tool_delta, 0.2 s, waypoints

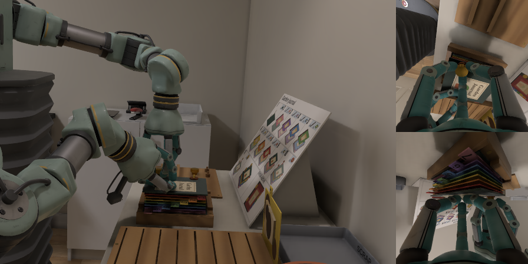R -46 279 901, 56 58 60, -44 -40 80, 5, tips 0 -11 146, 10 6 147, -9 5 146. L -70 278 986, -2 100 1, 65 0 76, 18, tips 0 17 146, 14 -10 146, -16 -7 146. Base. Camera 1168, 1 18 98, 100 -6 0

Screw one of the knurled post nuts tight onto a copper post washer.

R501499501500500500504t500495502i503499501m500500500 L500500499498500567486t500480488i476518482m526513482 B500500500
